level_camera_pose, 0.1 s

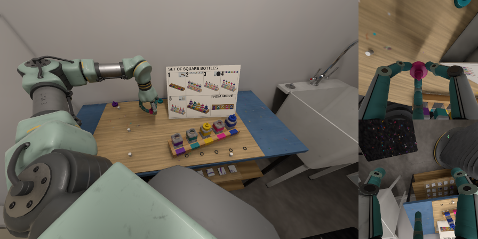R 521 279 -42, 0 100 0, -84 0 54, 142, tips 0 -82 147, 71 41 147, -71 41 147. L -150 451 488, 4 100 4, 45 -5 89, 32, tips 0 25 145, 20 -12 145, -20 -12 145. Base. Head 32 47. Camera 558, 0 73 68, 100 0 0
R630570239500600500416500554142t500500500i500500500m500500500 L462613372504600504545495589032t500500500i500500500m500500500 B500500500 E500500

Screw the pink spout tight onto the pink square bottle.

L482604367506600505516494599017t500489496i486508494m514508494
